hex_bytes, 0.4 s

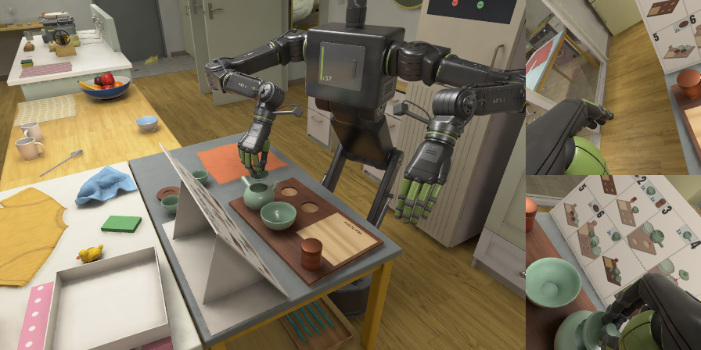R -31 540 911, 1 100 0, -55 1 -84, 9, tips 15 29 124, 22 52 125, 5 53 126, -12 47 122, -27 49 110. L 311 467 632, 0 100 0, 62 0 78, 96, tips 15 12 123, 21 -104 125, 4 -106 126, -12 -107 122, -28 -104 102. Base. Camera 1444, -2 52 85, 100 3 0

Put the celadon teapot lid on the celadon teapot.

7E782295B81380D801FFF800800800800800800800800800800800800800800800800800800800800800000800800800800800800800800800800800800800800800800800800
